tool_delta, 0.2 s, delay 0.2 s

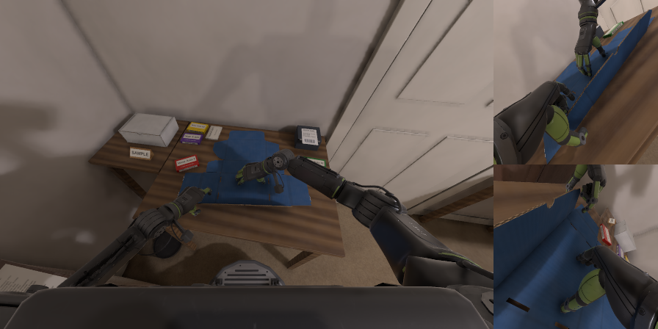R 21 638 393, -1 98 19, -100 -1 0, 95, tips 12 -9 124, 18 102 125, 3 101 125, -12 102 122, -28 99 105. L -169 614 287, 16 94 30, -49 34 -80, 42, tips 15 -7 119, 15 -86 120, 6 -44 74, -10 -40 66, -22 -39 60. Base. Head 0 52. Camera 1412, 0 79 62, 100 0 0

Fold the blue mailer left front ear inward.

R508497513501502499498t503502501i503499501m501499501r500500500l500501499 L495494504500500500501t500500500m500500500r500500499l500500500 B500500500
